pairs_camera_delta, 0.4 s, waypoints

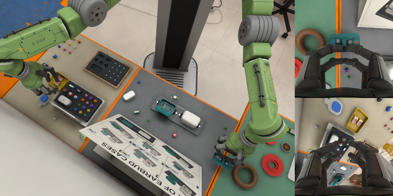R -381 -54 767, 13 22 97, 1 -98 22, 22, tips 18 -19 147, 18 19 147, -18 19 146, -18 -19 147. L 306 224 759, -17 58 80, -85 -49 18, 4, tips 19 10 131, 18 -10 131, -18 -6 130, -18 6 130. Base. Camera 853, 0 -35 -94

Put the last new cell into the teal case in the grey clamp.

R: position x=+28 y=+58 z=-21 rotation rx=+0.2 ry=+6.2 rz=+40.3 grip=+1 thumb thumb_x=+0 thumb_y=+0 thumb_z=+0 index index_x=+0 index_y=-1 index_z=+0 middle middle_x=+0 middle_y=-1 middle_z=+0 ring ring_x=+0 ring_y=+0 ring_z=+0 | L: position x=+0 y=+0 z=+0 rotation rx=+0.2 ry=+0.1 rz=+0.1 grip=-4 thumb thumb_x=+0 thumb_y=-3 thumb_z=-2 index index_x=+3 index_y=+5 index_z=-3 middle middle_x=+0 middle_y=+4 middle_z=-2 ring ring_x=+0 ring_y=-4 ring_z=-3 | base forward=+0 left=+0 turn_left=-0.1
